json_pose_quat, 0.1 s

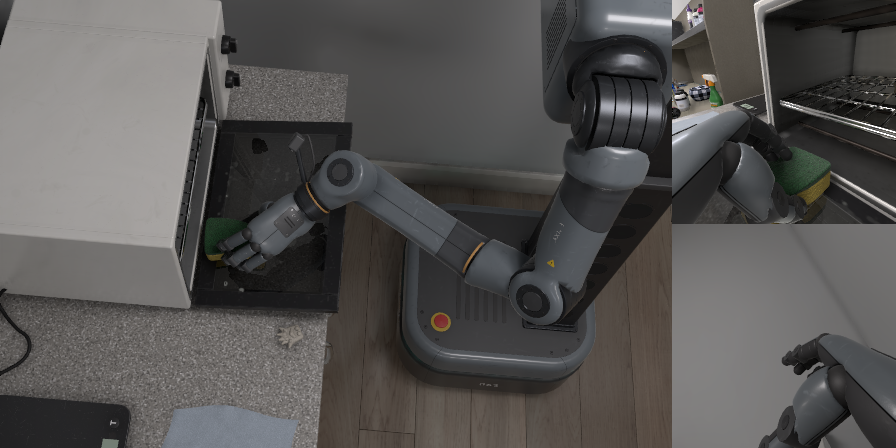R 533 -112 1385, 58 80 -14, 77 -48 43, 96, tips 17 -13 122, 29 106 124, 6 107 125, -18 107 121. L 575 254 934, 60 -10 -80, -44 -87 -22, 44, tips 17 -15 124, 26 -74 125, 6 -78 125, -15 -71 121. Camera 419 884 2312, 0 -44 -90, -100 -8 4
{"right": {"position": [0.533, -0.112, 1.385], "rotation": [0.162, -0.580, -0.484, -0.636], "gripper": 0.096, "thumb": [0.017, -0.013, 0.122], "index": [0.029, 0.106, 0.124], "middle": [0.006, 0.107, 0.125], "ring": [-0.018, 0.107, 0.121]}, "left": {"position": [0.575, 0.254, 0.934], "rotation": [0.032, -0.914, 0.250, -0.318], "gripper": 0.044, "thumb": [0.017, -0.015, 0.124], "index": [0.026, -0.074, 0.125], "middle": [0.006, -0.078, 0.125], "ring": [-0.015, -0.071, 0.121]}}

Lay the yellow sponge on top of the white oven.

{"right": {"position": [0.533, -0.111, 1.385]}, "left": {"position": [0.575, 0.272, 0.932], "rotation": [0.033, -0.914, 0.250, -0.317], "gripper": 0.029, "thumb": [0.017, -0.022, 0.123], "index": [0.026, -0.073, 0.124], "middle": [0.006, -0.073, 0.124], "ring": [-0.015, -0.070, 0.121]}}
